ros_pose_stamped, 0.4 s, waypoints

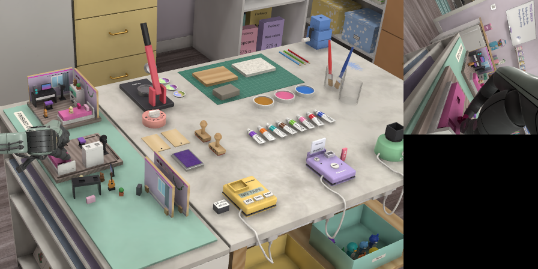R 447 164 832, 52 27 -81, -15 96 23, 0, tips 20 45 149, 22 68 151, 8 53 82, -13 49 73. Camera 251 -1519 1951, 30 79 -53, 95 -32 5
pose: {position: {x: 0.4473, y: 0.1640, z: 0.8323}, orientation: {x: -0.041, y: 0.950, z: 0.132, w: 0.281}}
gripper: {position: 0.0000}
thumb: {thumb_x: 0.0197, thumb_y: 0.0453, thumb_z: 0.1491}
index: {index_x: 0.0219, index_y: 0.0682, index_z: 0.1505}
middle: {middle_x: 0.0080, middle_y: 0.0529, middle_z: 0.0825}
ring: {ring_x: -0.0134, ring_y: 0.0494, ring_z: 0.0730}

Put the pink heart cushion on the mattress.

pose: {position: {x: 0.4489, y: 0.1662, z: 0.8275}, orientation: {x: -0.051, y: 0.964, z: 0.083, w: 0.247}}
thumb: {thumb_x: 0.0197, thumb_y: 0.0497, thumb_z: 0.1480}
index: {index_x: 0.0225, index_y: 0.0640, index_z: 0.1493}
middle: {middle_x: 0.0080, middle_y: 0.0529, middle_z: 0.0822}
ring: {ring_x: -0.0134, ring_y: 0.0494, ring_z: 0.0728}
